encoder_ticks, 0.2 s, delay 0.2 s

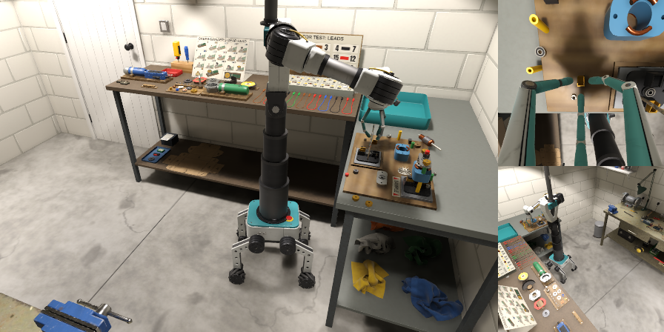R joints 74 22 -101 110 64 -82 -133, 488 25 895, 9 -3 -100, -71 -71 -4, 36, tips 0 -25 199, 21 12 200, -21 12 199. Torso joints 477. Base. Camera 22 -1445 1658, -9 83 -54, 100 9 -2
2885,2295,899,3299,2779,1117,539,36,0,-25,199,21,12,200,-21,12,199,477,0,0,2048

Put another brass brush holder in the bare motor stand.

2874,2293,890,3290,2762,1129,539,37,0,-25,199,21,12,199,-21,12,199,477,0,0,2048
